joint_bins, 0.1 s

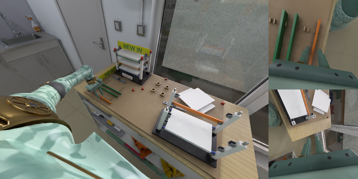R joints 96 59 -65 120 -141 126 102, 446 -272 433, 42 0 -91, 91 2 42, 16. L joints 30 57 -25 47 114 -101 -87, 380 568 50, 0 -34 -94, -100 0 0, 30. Torso joints 449. Base. Head 34 45. Camera 101 46 639, 58 40 -71, 57 -82 0

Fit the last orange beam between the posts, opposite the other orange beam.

128 128 128 128 128 128 128 36 129 126 128 124 126 130 125 70 128 128 128 128 128 128
